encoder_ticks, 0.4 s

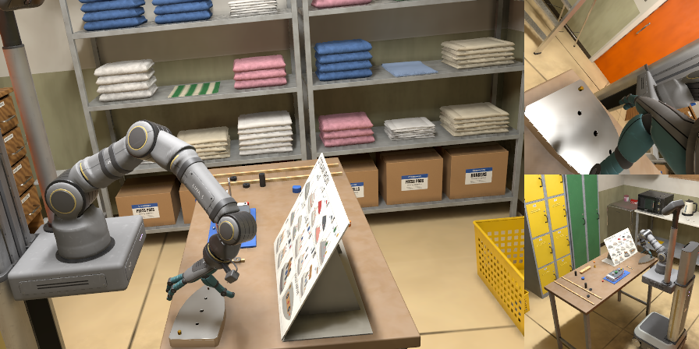R joints 7 55 -36 79 17 92 139, 373 -215 54, 2 17 -98, -99 13 0, 81, tips 13 -31 89, 18 110 90, 3 110 90. Torso joints 576. Base. Camera 539 -1214 728, 0 93 -36, 100 -3 -9
2129,2673,1637,2948,2242,3090,3629,81,13,-31,89,18,110,90,3,110,90,576,0,0,2048

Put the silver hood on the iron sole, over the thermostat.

2140,2721,1653,2935,2263,3057,3635,80,13,-31,89,18,110,90,3,110,90,576,0,0,2048
